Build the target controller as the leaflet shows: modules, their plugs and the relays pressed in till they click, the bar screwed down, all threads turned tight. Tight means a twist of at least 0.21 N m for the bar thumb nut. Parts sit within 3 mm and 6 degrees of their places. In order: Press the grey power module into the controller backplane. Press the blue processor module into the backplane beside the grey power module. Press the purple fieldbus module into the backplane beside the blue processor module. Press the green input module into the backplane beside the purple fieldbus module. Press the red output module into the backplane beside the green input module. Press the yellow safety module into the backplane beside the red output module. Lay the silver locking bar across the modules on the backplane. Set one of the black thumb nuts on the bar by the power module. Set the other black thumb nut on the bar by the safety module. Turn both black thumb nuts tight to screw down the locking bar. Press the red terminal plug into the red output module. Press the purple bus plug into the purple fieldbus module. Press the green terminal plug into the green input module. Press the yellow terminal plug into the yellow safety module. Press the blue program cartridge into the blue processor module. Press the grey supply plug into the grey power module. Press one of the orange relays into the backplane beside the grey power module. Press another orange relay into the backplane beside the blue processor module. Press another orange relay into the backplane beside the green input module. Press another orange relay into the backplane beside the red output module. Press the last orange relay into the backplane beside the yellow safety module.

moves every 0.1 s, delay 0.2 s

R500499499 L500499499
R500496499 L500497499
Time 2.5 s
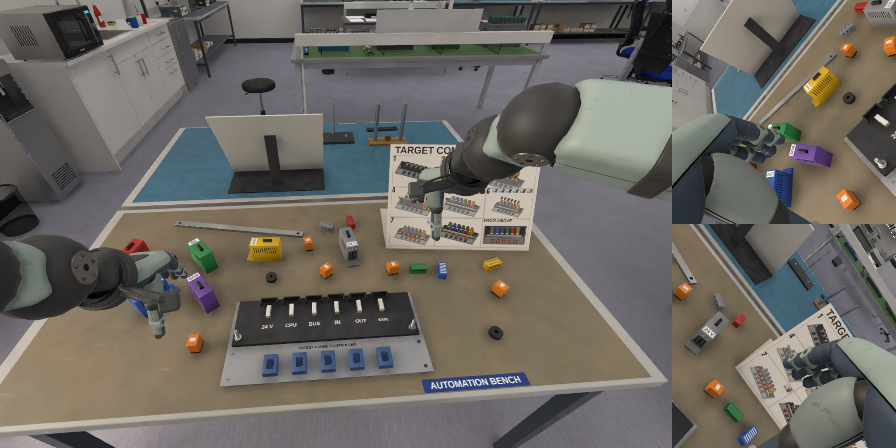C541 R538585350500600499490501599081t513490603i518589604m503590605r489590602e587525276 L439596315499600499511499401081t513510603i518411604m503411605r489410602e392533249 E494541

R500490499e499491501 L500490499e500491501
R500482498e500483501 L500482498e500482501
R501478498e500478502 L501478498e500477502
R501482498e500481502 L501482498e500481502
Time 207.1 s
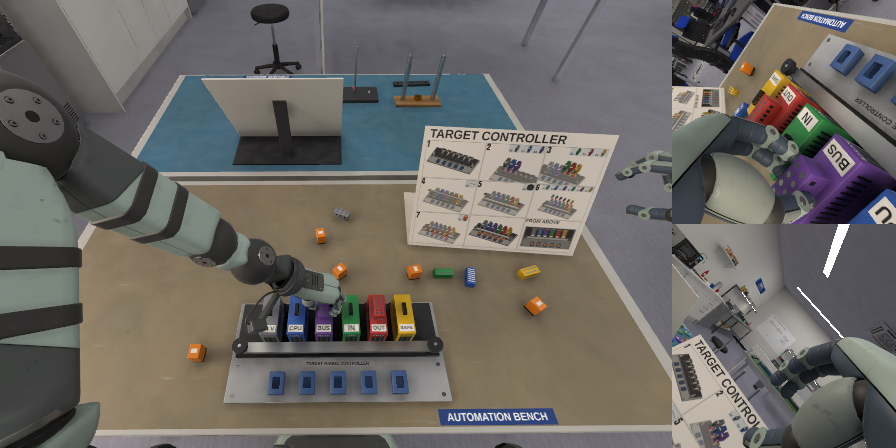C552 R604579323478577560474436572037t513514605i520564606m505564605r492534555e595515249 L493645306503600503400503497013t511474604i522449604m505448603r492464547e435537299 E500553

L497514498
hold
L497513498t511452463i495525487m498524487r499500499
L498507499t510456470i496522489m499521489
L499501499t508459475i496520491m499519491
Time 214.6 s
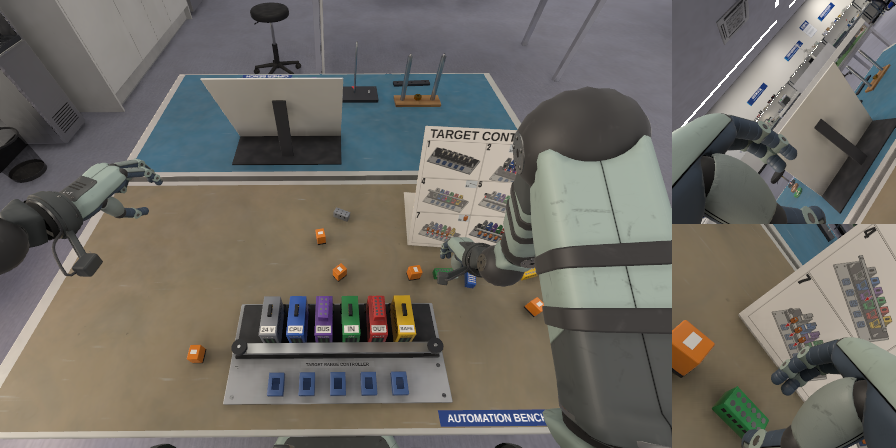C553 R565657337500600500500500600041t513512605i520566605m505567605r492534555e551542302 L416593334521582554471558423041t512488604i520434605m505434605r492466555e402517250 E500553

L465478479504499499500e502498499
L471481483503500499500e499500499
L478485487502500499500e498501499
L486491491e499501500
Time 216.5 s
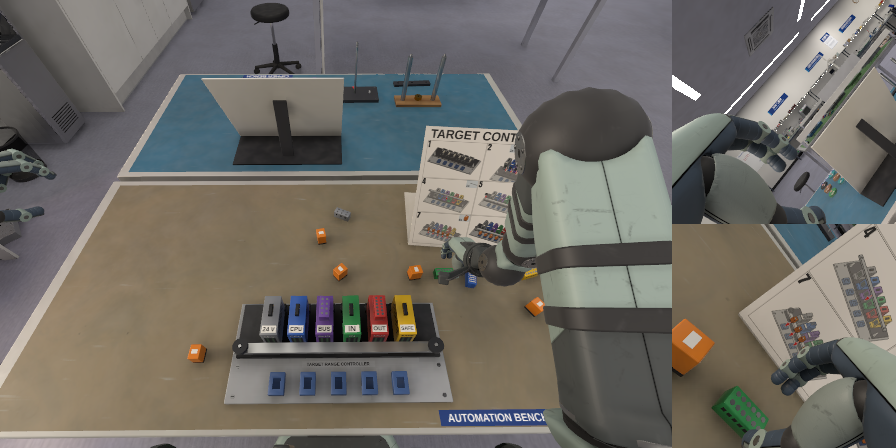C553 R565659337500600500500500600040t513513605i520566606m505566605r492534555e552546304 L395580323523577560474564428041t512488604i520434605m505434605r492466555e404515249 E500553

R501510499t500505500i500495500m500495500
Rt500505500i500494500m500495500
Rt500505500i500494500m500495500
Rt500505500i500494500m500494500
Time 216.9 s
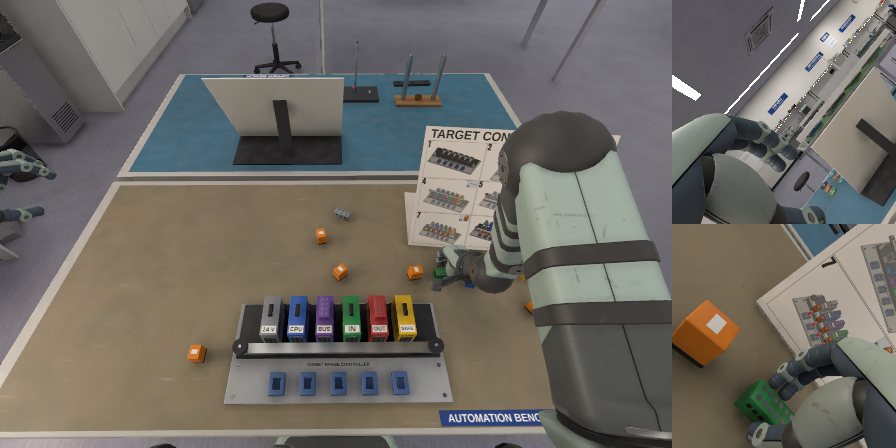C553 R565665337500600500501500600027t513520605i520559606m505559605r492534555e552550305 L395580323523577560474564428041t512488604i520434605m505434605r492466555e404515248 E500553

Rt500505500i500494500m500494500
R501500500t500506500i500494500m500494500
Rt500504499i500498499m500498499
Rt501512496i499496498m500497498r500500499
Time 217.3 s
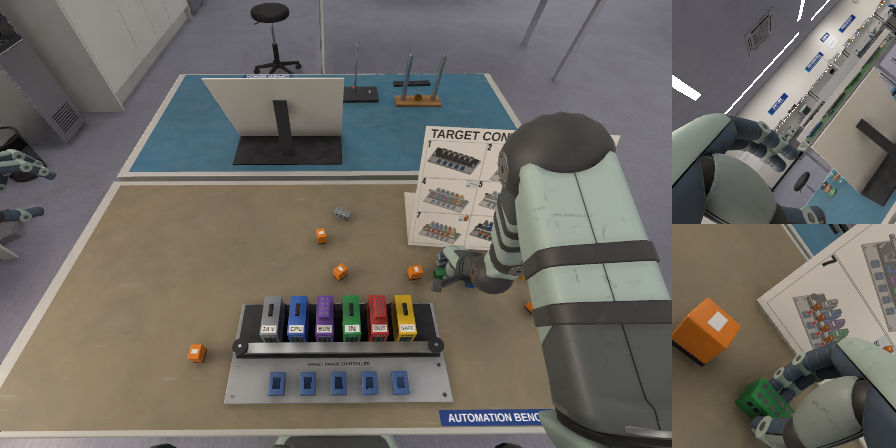C553 R565665337500600500501500600017t513523605i520553606m506553606r492534555e552550305 L395580323523577560474564428041t512488604i520434605m505434605r492466555e404515249 E500553

Rt502518493i499493497m499494496r500500497
Rt502519493i499491497m499492496
R501498499i499490497
R501488499r500500498
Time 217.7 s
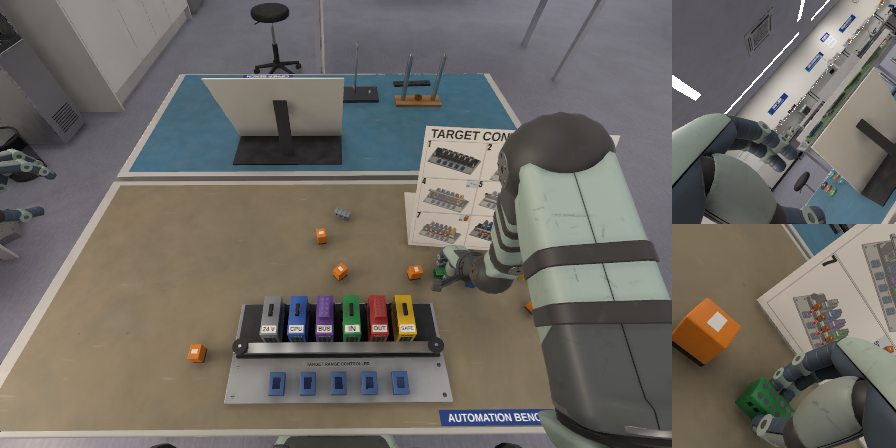C553 R565665337500600500501500600015t513526604i520553605m505553605r492534553e552550305 L395580323523577560474564428041t512488604i520434605m505434605r492466555e404515249 E500553

R501476499500499500500t501517495r500500498
R500468499500495500500r500500498
R500465498501490501500
R501463498501486501500r500500498
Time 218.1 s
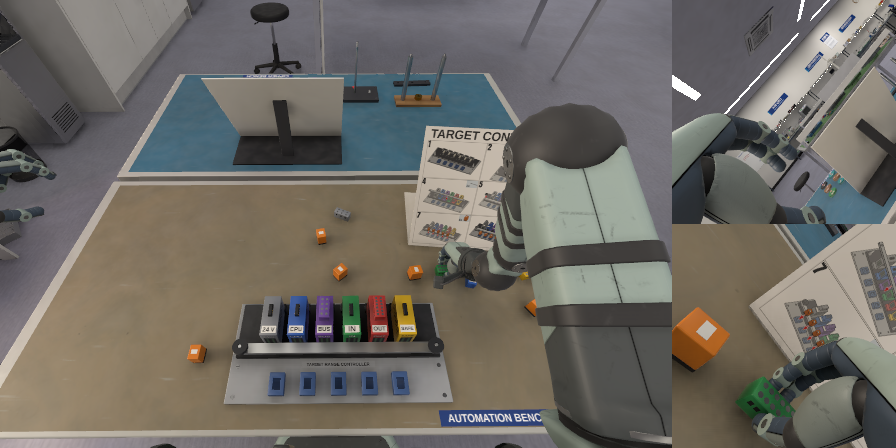C553 R565659337500600500499500600015t513525604i520553605m505553605r492534551e552543302 L395580323523577560474564428041t512488604i520434605m505434605r492466555e404515248 E500553

R501462498502483501500
R498461497502482500500
R493463495502482500500t502518494r500501498e504477483
R485468491502481501500e499480485
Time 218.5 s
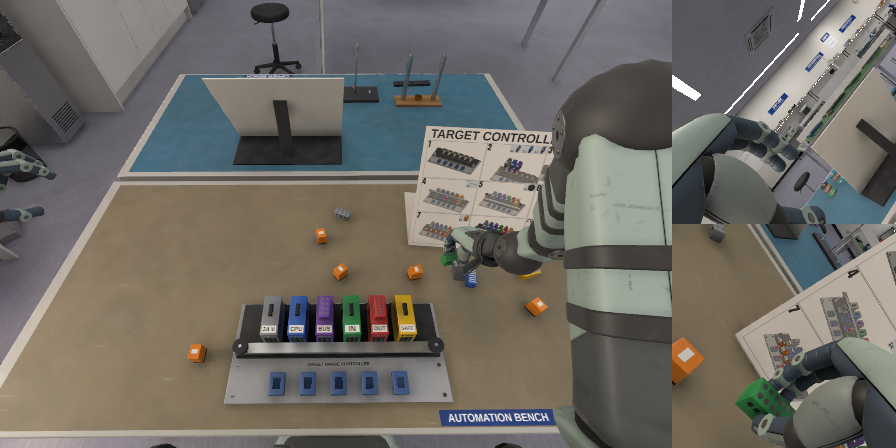C553 R565644337499600502479498598015t512525605i520552605m505553605r492534549e557531295 L395580323523577560474564428041t512488604i520434605m505434605r492466555e404515249 E500553

R478475487501481501500e498484487 L500500499
R473483484501482501500e496488490
R470490483502482501500m500492497r500501499
R468496482502482501500
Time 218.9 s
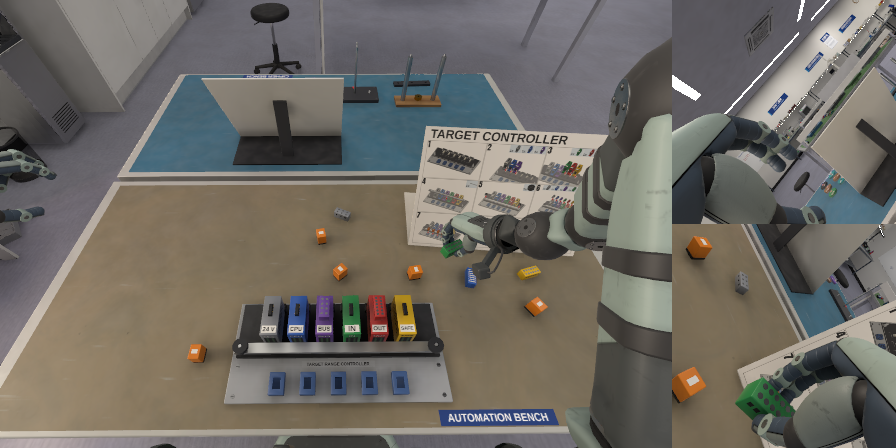C553 R556631332498600504451496587015t512525605i520552605m505553605r492535547e556524289 L395580323523577560474564428041t512488604i520434605m505434605r492466555e404515249 E500553

R467499481501482501500
R467500481501482501500
R467500481501481502500
R468500481501482502500
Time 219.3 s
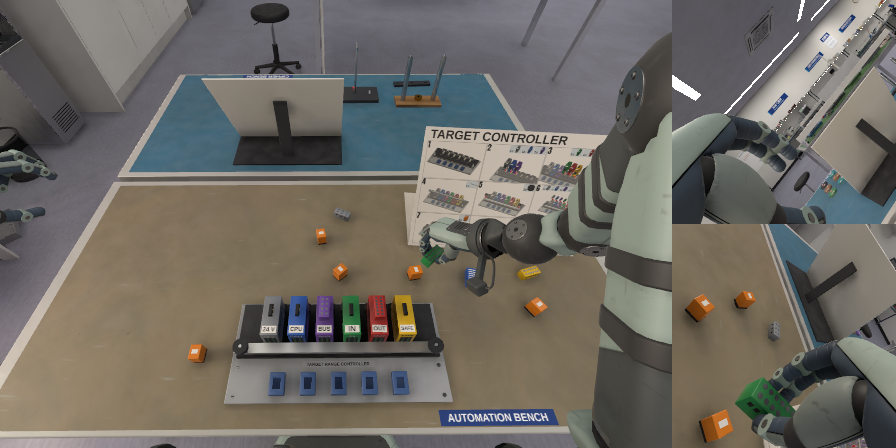C553 R542630325495600505430493571015t512525605i520552605m506553605r492536546e553523288 L395580323523577560474564428041t512488604i520434605m505434605r492466555e404515249 E500553

R467499481501482502500
R468499482501482502500
R467499481501481502500
R468500481501482502500
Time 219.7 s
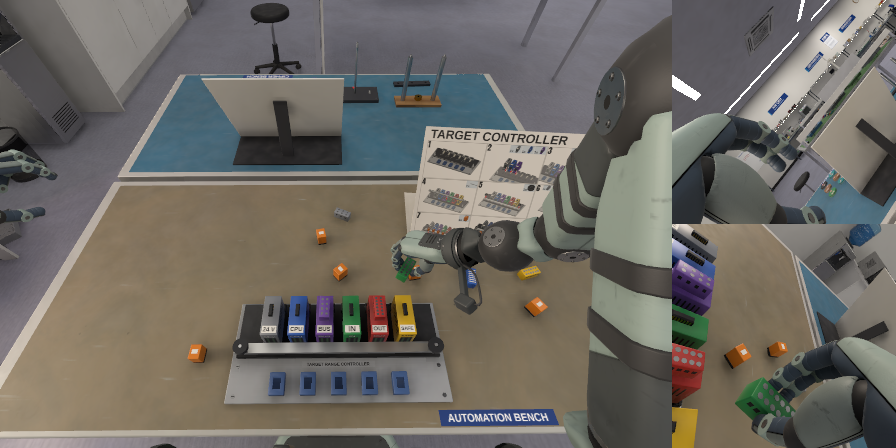C553 R530630318492600505416491553015t512525605i520552605m506553605r492536546e549523288 L395580323523577560474564428041t512488604i520434605m505434605r492466555e404515249 E500553

R467501482501482502500e480505501
R469504483501482502500
R473507484500482502500e491508506
R480511488500482502500e504511511
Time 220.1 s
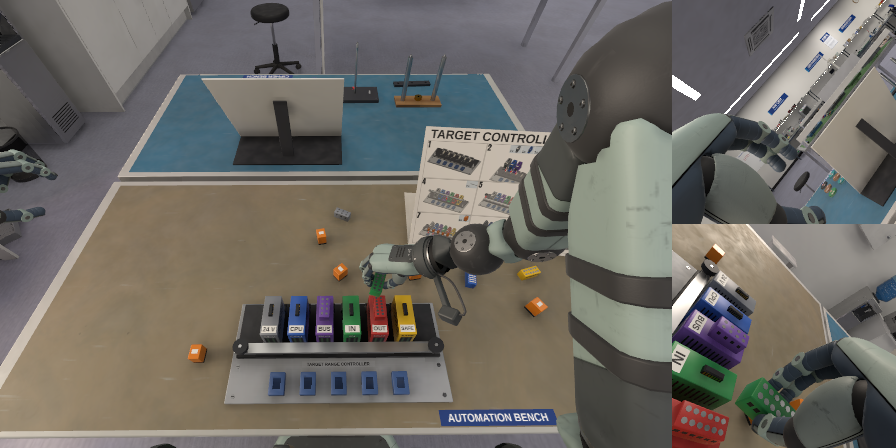C553 R516630311488599504405488529015t512525605i520552605m506553605r492536546e541525289 L395580323523577560474564428041t512488604i520434605m505434605r492466555e404515249 E500553

R487514492500483502500e505514513
R494516495500488501500e502516513
R498515497500493501500t503518494
R500509498
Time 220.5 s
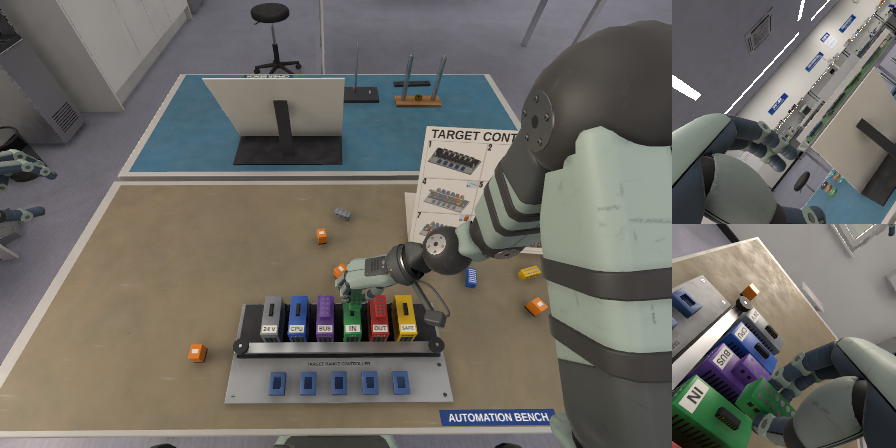C553 R508635307485599500401485505015t512525605i520552605m506553605r492536546e542530293 L395580323523577560474564428041t512488604i520434605m505434605r492466555e405515249 E500553

R501503499
hold
hold
hold
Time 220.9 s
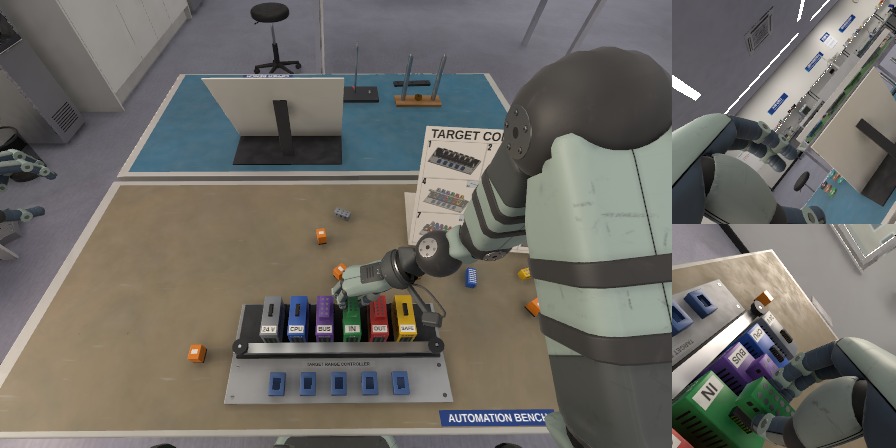C553 R507639306485599500401485501015t513525605i520552605m506553605r492536546e543532295 L395580323523577560474564428041t512488604i520434605m505434605r492466555e405515249 E500553

hold
hold
R502499500
hold
hold
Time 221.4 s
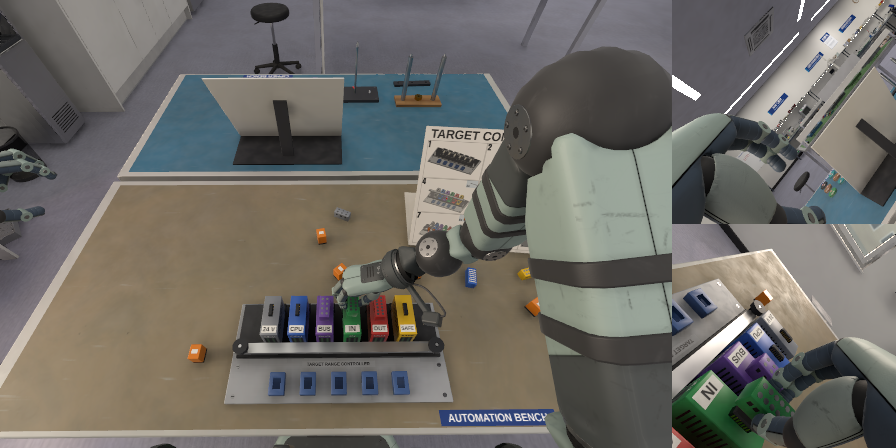C553 R507639307485599500401485501015t513525605i520552605m506553605r492536546e543532295 L395580323523577560474564428041t512488604i520434605m505434605r492466555e404515249 E500553

hold
R501506499499499501500
R502512499498498502500
R502512499
R501507499500499501500
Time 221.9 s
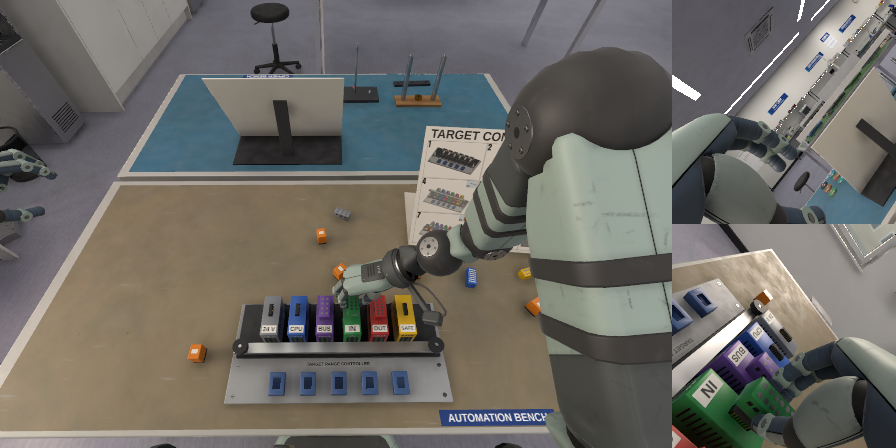C553 R508640307484599499401484500015t513525605i520552605m506553605r492536546e544535298 L395580323523577560474564428041t512488604i520434605m505434605r492466555e405515249 E500553

R499503498501499499500
R497501498500500497500
R497501499500500492500i498490496e487492493
R498502499500500488500e485488489
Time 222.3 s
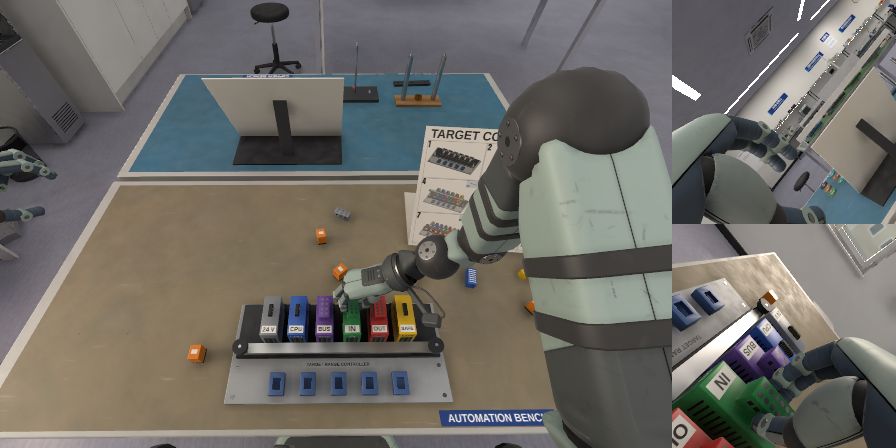C553 R507643306484599498401484499015t513525605i520552605m506553605r492536546e543537298 L395580323522577560474564428041t512488604i520434605m505434605r492466555e404515249 E500553

R499503499501500490500e492490492
R500503499
hold
R502502499
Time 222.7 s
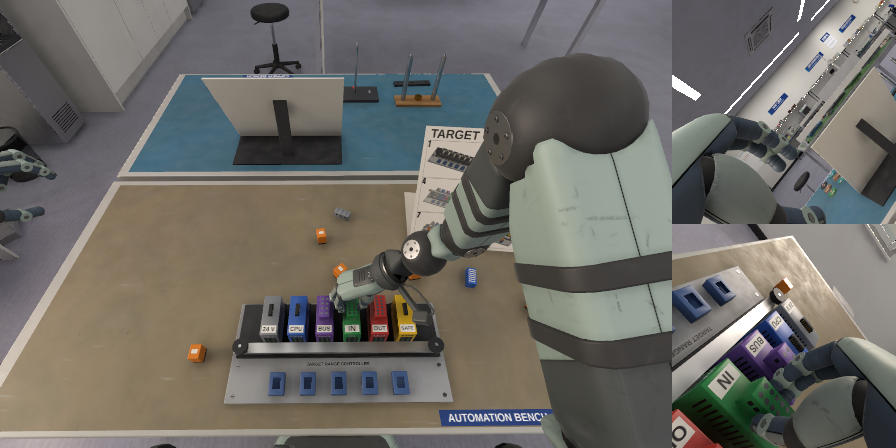C553 R507644307497600498400497499015t513525605i520552605m506553605r492536546e540533295 L395580323523577560474564428041t512488604i520434605m505434605r492466555e405515249 E500553

hold
hold
R502508498500499500500t503524491i498487496m499490496r500500501
R502514497t506539478i497479491m499482491r500500502
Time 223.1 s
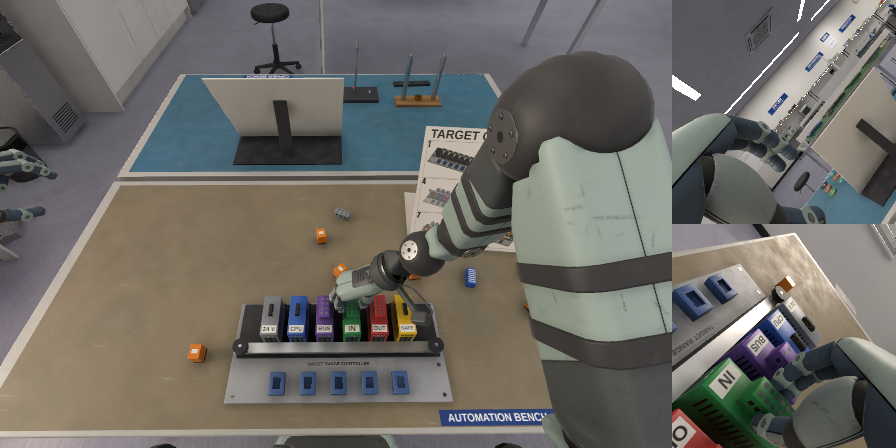C553 R507644307497600498400497499015t513525605i520552605m506553605r492536546e540533295 L395580323523577560474564428041t512488604i520434605m505434605r492466555e404515249 E500553

R503516497t509550459i495471483m498474484r500500501
R503516498i496471484m498474484
R503515498
Rr500500499
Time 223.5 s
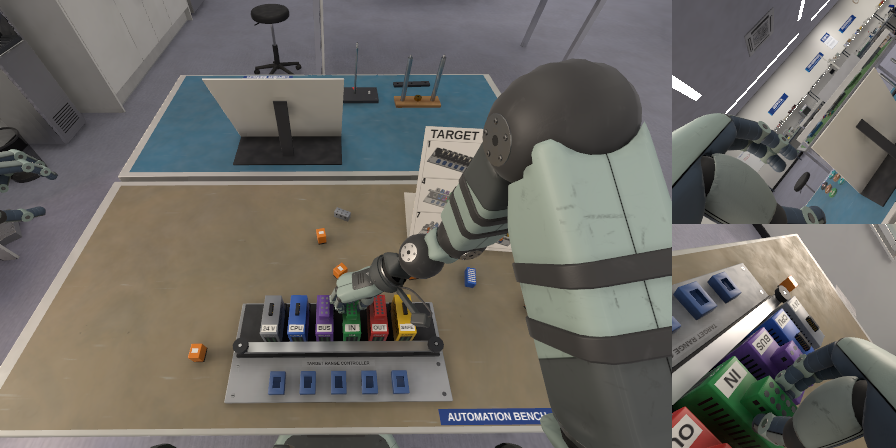C552 R507646307496600499400496498013t513526604i519551605m505551603r492536548e540535297 L395580323523577560474564428041t512488604i520434605m505434605r492466555e404515250 E500553

hold
hold
R502506498t509549463i495474486m498476486
R501500499499499499500t507545470i496477488m498479489
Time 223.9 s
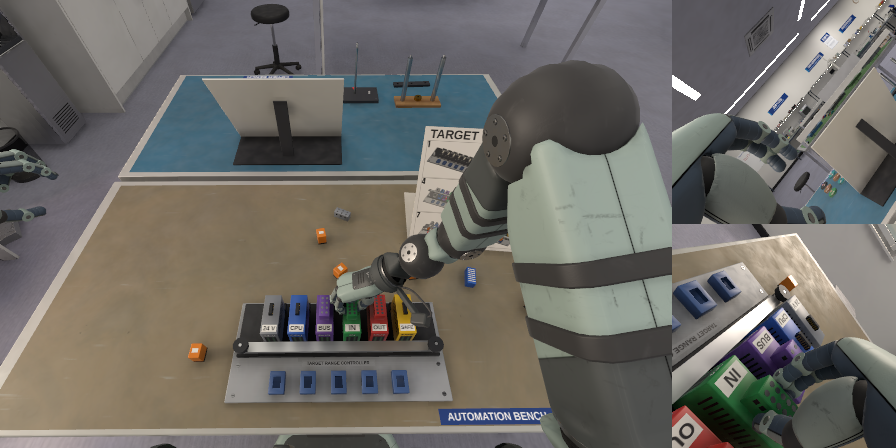C552 R507646307496600499400496498013t513526603i520551605m506551603r492536547e540535297 L395580324523577560474564428041t512488604i520434605m505434605r492466555e404515250 E500553

R500498499t506542475i496479490m499481491
R501496498t505539477i496480491m499483491
R501496498t504538480i497481492m499484492
Rt504537481i495482492
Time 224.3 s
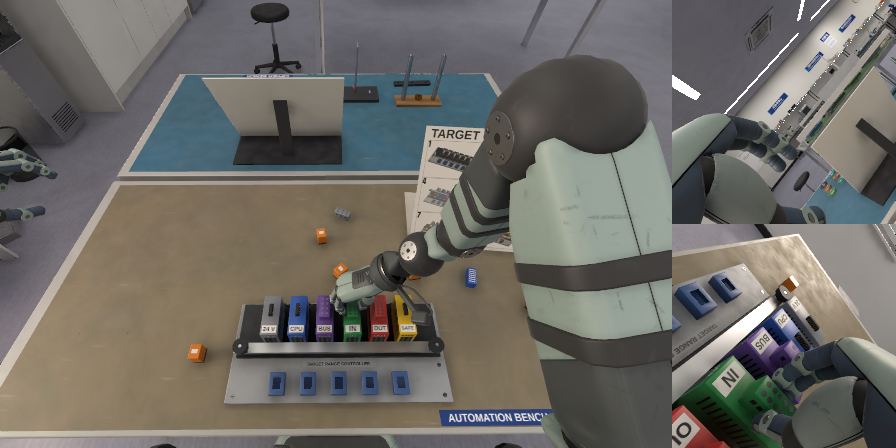C553 R507645306498600498400498498013t514525604i522551605m503551604r492536547e540533295 L395580323523577560474564428041t512488604i520434605m505434605r492466555e405515249 E500553

Rt504536482i492484493m503485493
Rm502487493
Rt503528489i496487495m501489495
R500499499t501509498i500495499m500495498e504500501
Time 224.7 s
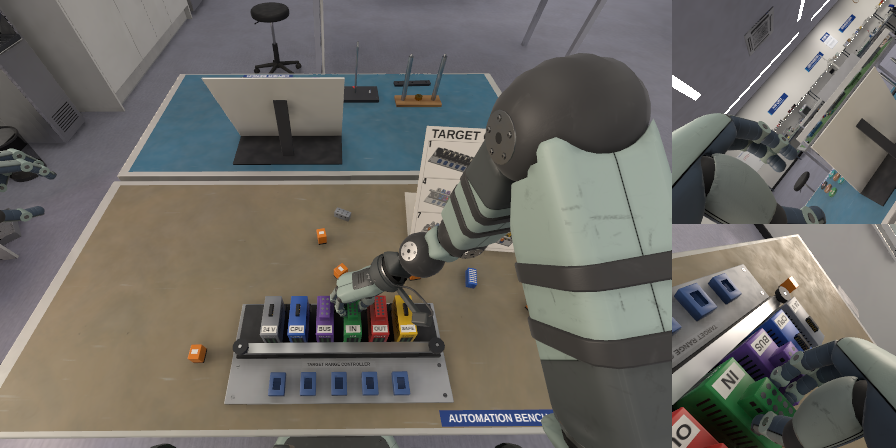C553 R507645306497600498400497498014t513525604i521551605m504551605r492536547e540533295 L395580323523577560474564428041t512488604i520434605m505434605r492466555e405515248 E500553

R500500499500500499500t500499500i501500500m498499500e506499501
Ri501500500m499500500e507499501
Rt500500499i501501499m499501499
Rt500500499
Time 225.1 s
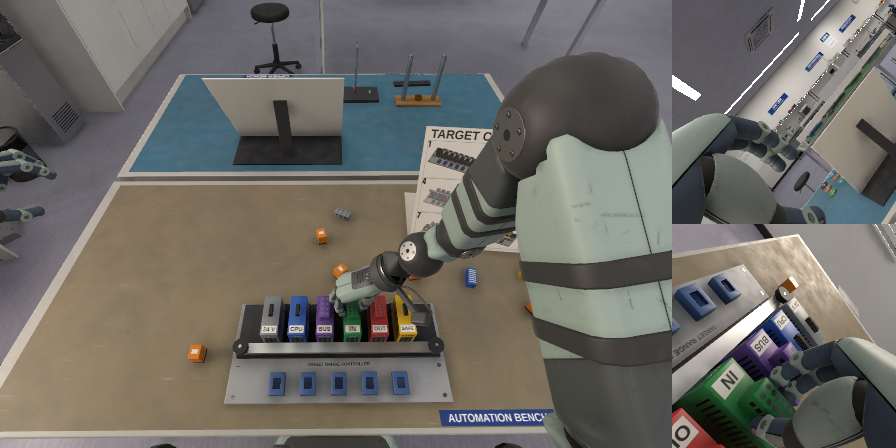C553 R507645306498600498400498498018t513522605i523552606m503552605r492536547e542533296 L395580323523577560474564428041t512488604i520434605m505434605r492466555e405515249 E500553

R502497499t501498499i501503499m500503499
R503486499t500494500i500507500m500507500r500499502
R508475500501501500500t500493500i498509500m501511501r500498505
R523473504501503500500t500496501i497506501m502508501r500498507
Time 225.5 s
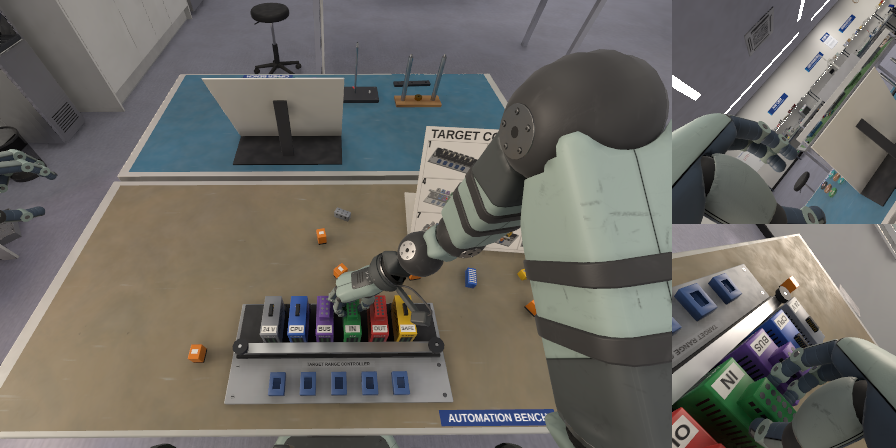C553 R507643306498600498400498498023t513520604i524556605m503556604r492536547e542531294 L395580323523577560474564428041t512488604i520434605m505434605r492466555e404515248 E500553

R539477509500505500500m502503501
R550487512500508500500t500501500i498500500r500500504
R556495513500511500500t500499500i499502500m501500500
R557500513500514500500t500496500i499505500m500504500
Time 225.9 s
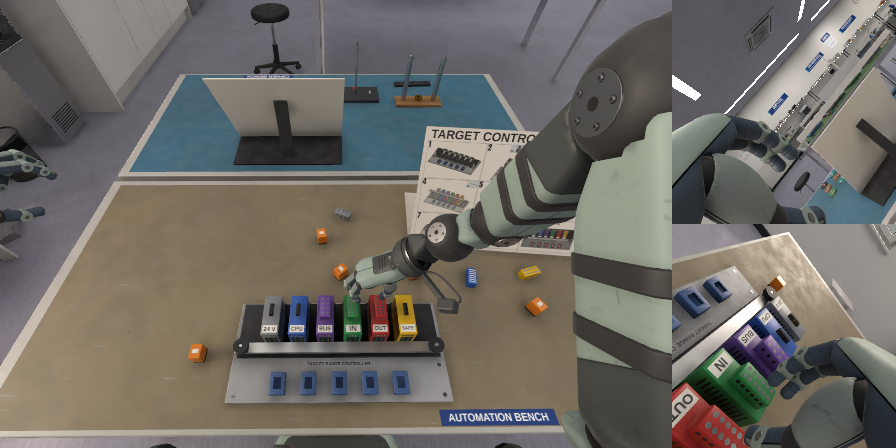C553 R521634310498600499400498505034t513516605i521562605m505563605r492534554e553524290 L395580323523577560474564428041t512488604i520434605m505434605r492466555e405515249 E500553

R555500513500517500500m500504500
R555499513500519500500m500503500
R555499513500519499500
R555500513500519499500
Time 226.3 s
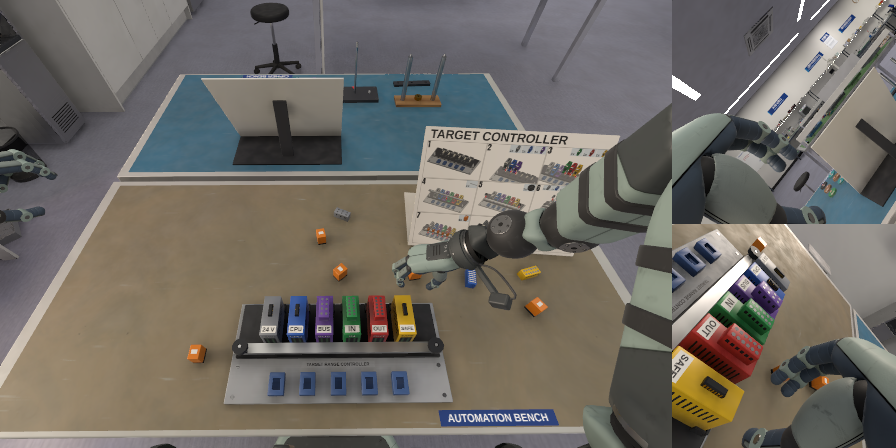C553 R543634316498600499404498528041t513513605i520566605m505566605r492534555e568524287 L395580323523577560474564428041t512488604i520434605m505434605r492466555e404515249 E500553

R555500513501519499500
R555500513501519500500
R555499513500519500500
R555499513500520499500
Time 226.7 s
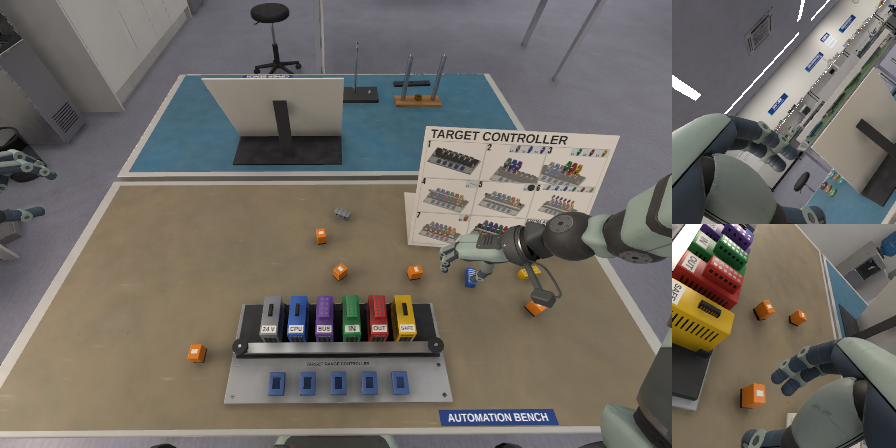C553 R569634322498600500417498556042t513512605i520566605m505566605r492534555e581526283 L395580323523577560474564428041t512488604i520434605m505434605r492466555e404515249 E500553

R555499513500520499500
R555500513500519499500
R554500513500519500500
R554501513500519500500
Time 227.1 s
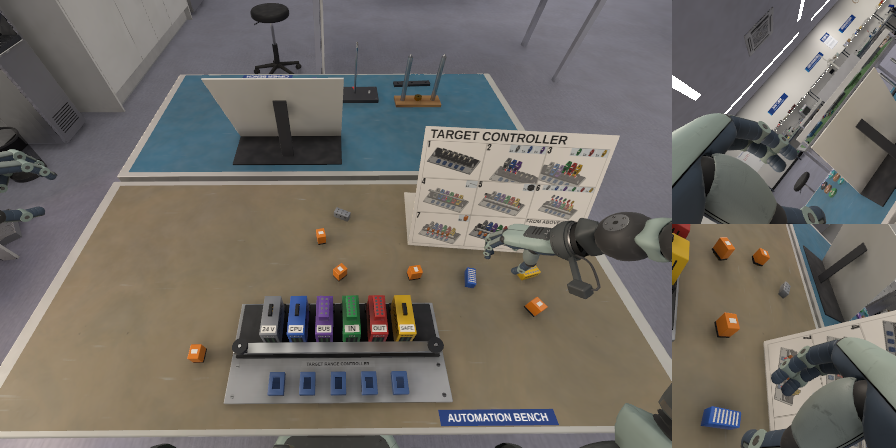C553 R592634329499600500436499577042t513512605i520566605m505566605r492534555e591529280 L395580323523577560474564428041t512488604i520434605m505434605r492466555e404515249 E500553

R552504512500519499500
R548516511500518499500
R539529509500516499500
R525537506500512499500
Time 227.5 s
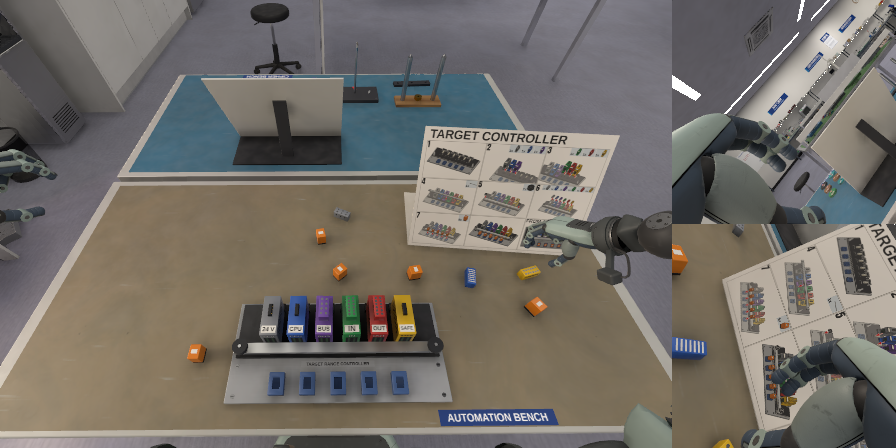C553 R612638334500600500458500591042t513512605i520566605m505566605r492534555e600536278 L395580323523577560474564428041t512488604i520434605m505434605r492466555e404515249 E500553

R512538503501509499500
R503532500501506500500
R500524499500504500500
R499512499
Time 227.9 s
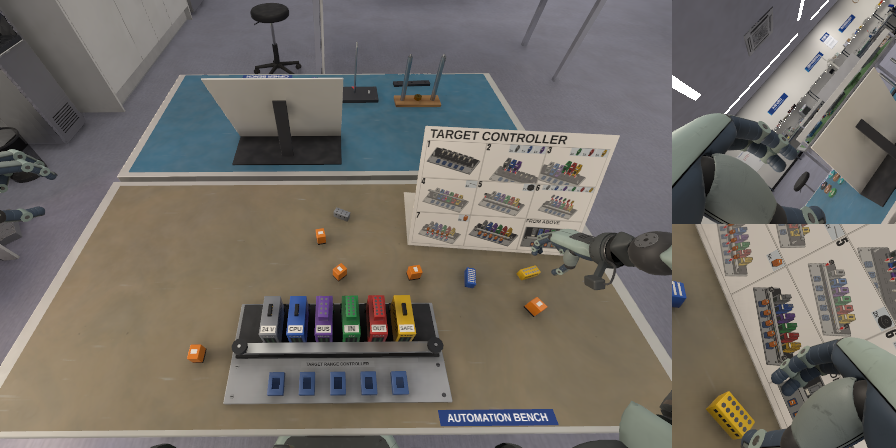C553 R617652335500600500469500595042t513512605i520566605m505566605r492534555e604548280 L395580323522577560474564428041t512488604i520434605m505434605r492466555e404515249 E500553

R499503499
hold
hold
hold
hold
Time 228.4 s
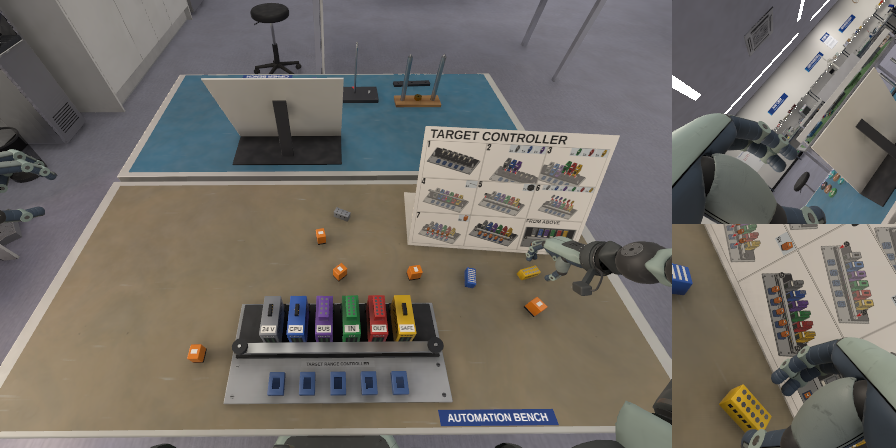C553 R617655335500600500470500596042t513512605i520566605m505566605r492534555e605550281 L395580323522577560474564428041t512488604i520434605m505434605r492466555e404515249 E500553

R499499499
R498499499
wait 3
R500505503501501500500t500505500i500497500m500497500
R501512506501502500500i500495500m500495500
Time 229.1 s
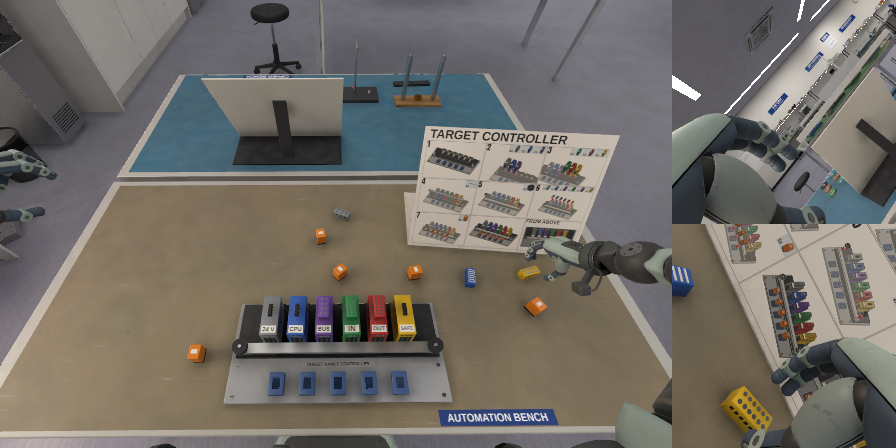C553 R617655335500600500470500595042t513512605i520566605m505566605r492534555e605550282 L395580323522577560474564428041t512488604i520434605m505434605r492466555e404515249 E500553

R501518506500502500500t500502500i500498500m500498500
R501519504500502500500t500505499i500498499m500498499
R500516501t500501500i500499500m500499500
R500512499t500504500i500496500m500495500
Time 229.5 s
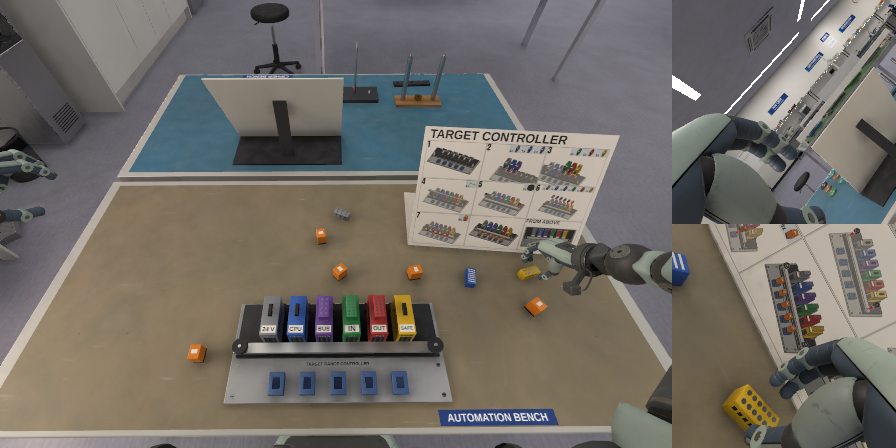C553 R617661338500600500473500596034t513516605i520563605m505563605r492534555e605556284 L395580323522577560474564428041t512488604i520434605m505434605r492466555e404515249 E500553

R500506499t499504500
Ri500495500m500495500
Rt500504500i500495500m500495500
Rt500504500m500495500
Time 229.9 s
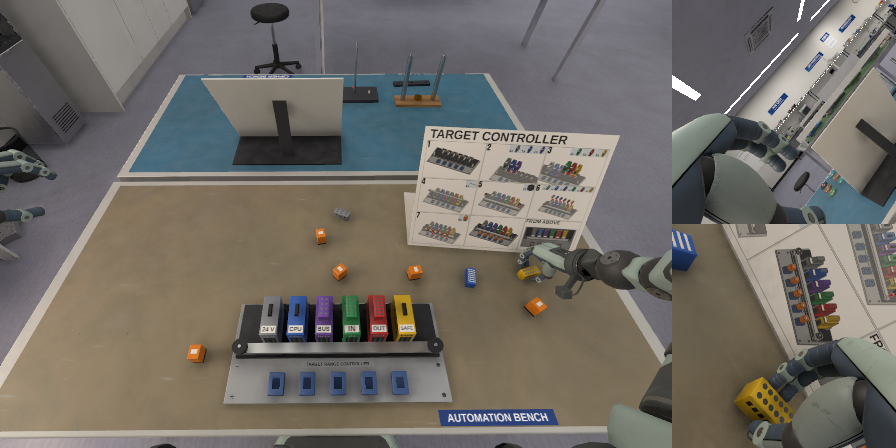C553 R617665338500600500473500596025t512521604i520559605m505558605r492534555e606559284 L395580323522577560474564428041t512488604i520434605m505434605r492466555e404515249 E500553

Rt500504500i500495500m500495500
Rt500504500i500495500m500495500
Rt500499500i500495500m500501500
Rt500504499i500499500m500498499
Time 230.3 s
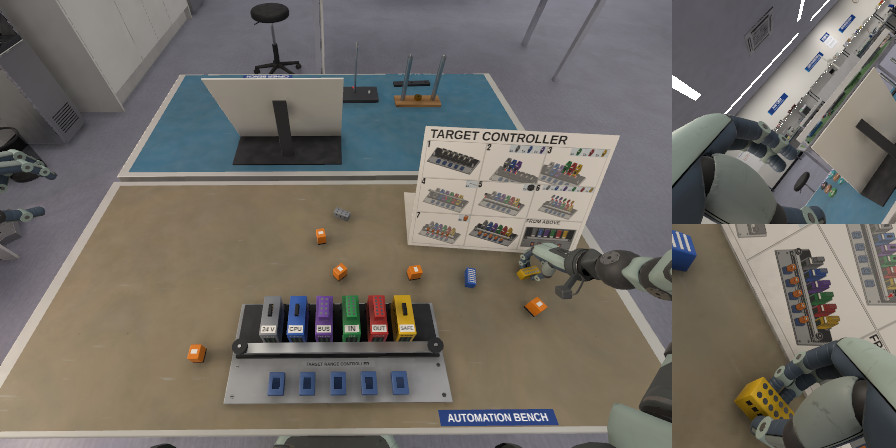C553 R617665338500600501473500596017t513523605i520554605m505553606r492534555e606559284 L395580323522577560474564428041t512488604i520434605m505434605r492466555e404515249 E500553

R499498499t501512497i499497499m500496498r500500499
R496489498t502519495i499494498m500492497r500500497
R491478496500499500500t502518494i499493497
R481475492501495500500i499491497m500490496
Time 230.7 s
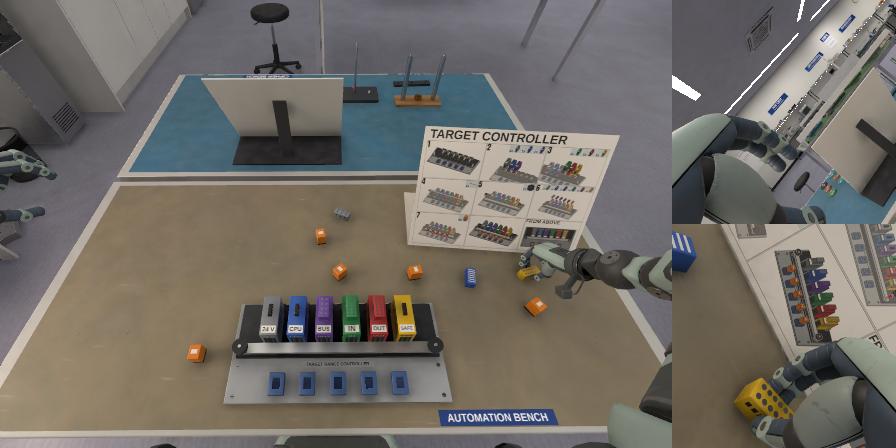C553 R616663338500600500473500596016t513525604i520553606m505553605r492534554e605558284 L395580323522577560474564428041t512488604i520434605m505434605r492466555e404515249 E500553

R471478487501490500500r500500498
R464483485501485501500r500500498
R461485484502482501500r500500498
R460488483502481501500
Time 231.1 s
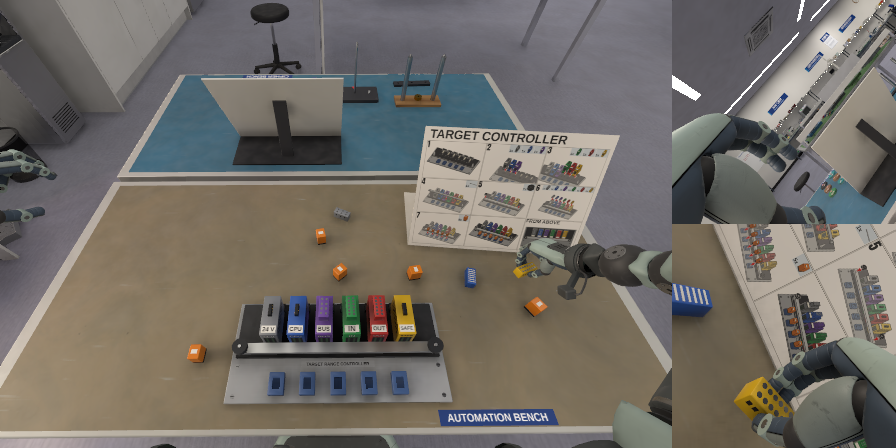C553 R604654333500600502458498591015t513525604i520553605m506553605r492534551e602547283 L395580323522577560474564428041t512488604i520434605m505434605r492466555e404515249 E500553

R460488484502481501500r500500498
R461489484502481501500
R460488484502481501500e489488501
R460489483501482501500r500501498
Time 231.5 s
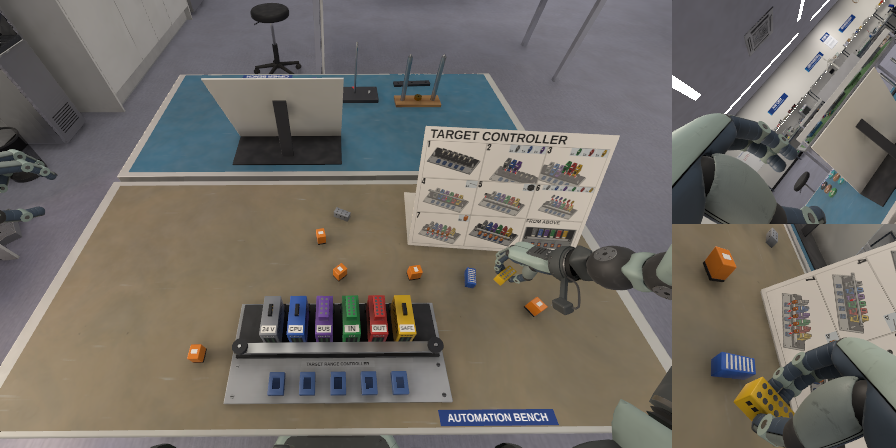C553 R589650327498600505438495578015t513525604i520553605m506553605r492534549e597541284 L395580323522577560474564428041t512488604i520434605m505434605r492466555e404515249 E500553

R461488484501482502500
R460488483501481502500
R461489484502481502500
R461489484502481502500r500501500
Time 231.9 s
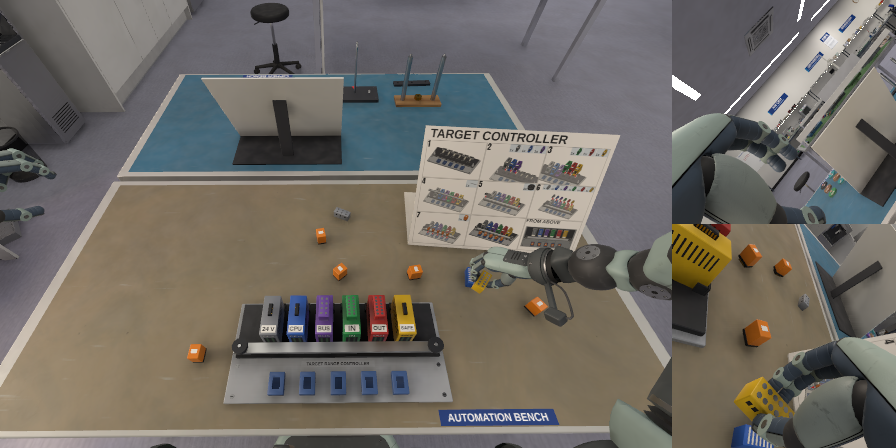C553 R571644320494600506417492556015t513525604i520553605m506553605r492535547e591536285 L395579323522577560474564428041t512488604i520434605m505434605r492466555e404515249 E500553

R461489484501481502500
R460488484501481502500
R461488484501482502500
R463489484501482502500
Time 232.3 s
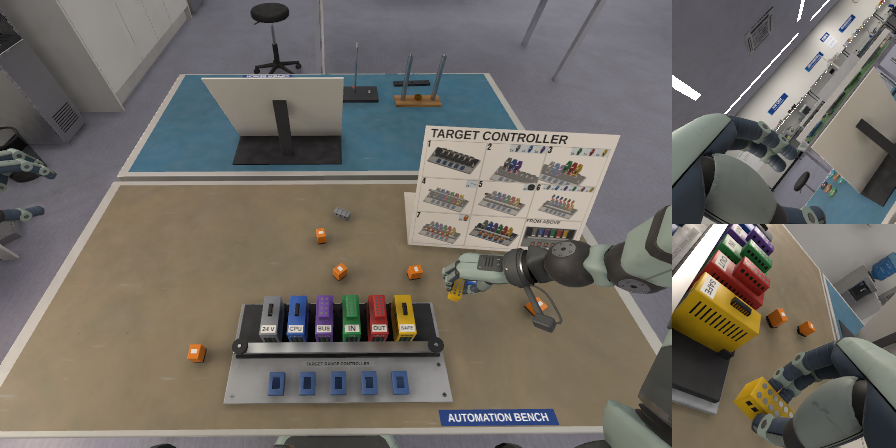C553 R556640314490599505407489534015t513525604i520553605m506553605r492536547e584532287 L395579323522577560474564428041t512488604i520434605m505434605r492466555e404515249 E500553

R464490485500481502500
R467492487500482502500
R473495489500484502500
R481502491500489502500
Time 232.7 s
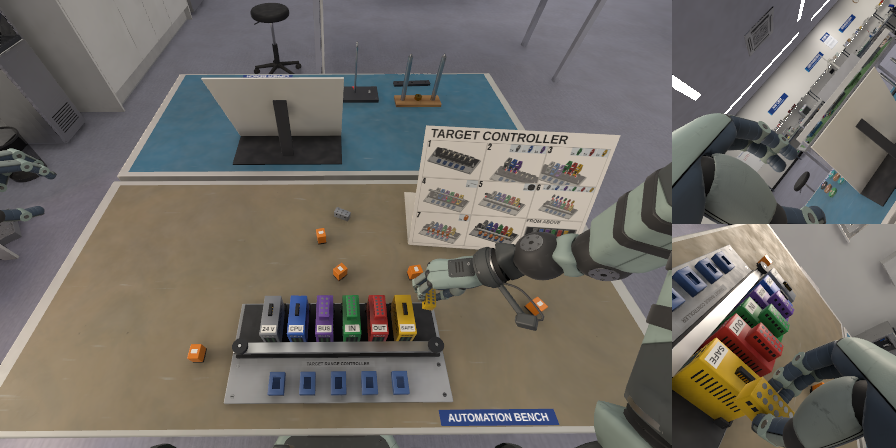C553 R541636308487599503401487509015t513525604i520553605m506553605r492536547e575529289 L395580323523577560474564428041t512488604i520434605m505434605r492466555e404515249 E500553

R489507494500494501500
R496507497
hold
hold
